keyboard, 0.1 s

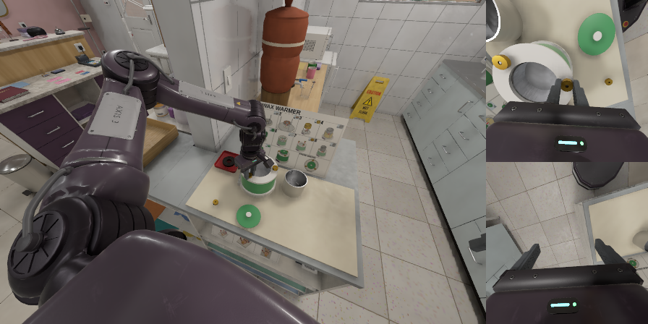R 517 353 62, 0 100 0, -83 0 55, 110. L 26 544 418, 0 100 0, -80 0 -59, 22. Base. Head 34 48. Camera 690, 0 74 67, 100 0 0

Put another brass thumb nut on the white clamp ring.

L> q8 z15
